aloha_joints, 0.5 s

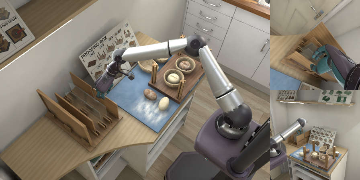R joints 15 65 60 66 -22 50 -72, 646 247 202, 17 1 -99, -5 100 0, 23, tips 15 28 124, 24 65 125, 6 66 125, -10 40 66, -22 39 59. Torso joints 812. Base. Camera 37 675 1283, 39 -42 -82, -74 -67 -1
[0.268, 1.135, 1.048, 1.150, -0.385, 0.876, -1.261, 0.24, 0.015, 0.028, 0.124, 0.024, 0.065, 0.125, 0.006, 0.066, 0.125, -0.010, 0.040, 0.066, -0.022, 0.039, 0.059, 0.812, 0.000, 0.000, 0.000]

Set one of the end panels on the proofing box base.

[0.257, 1.145, 1.044, 1.138, -0.389, 0.876, -1.265, 0.24, 0.015, 0.028, 0.124, 0.024, 0.065, 0.125, 0.006, 0.066, 0.125, -0.010, 0.040, 0.066, -0.021, 0.039, 0.060, 0.812, 0.000, 0.000, 0.000]
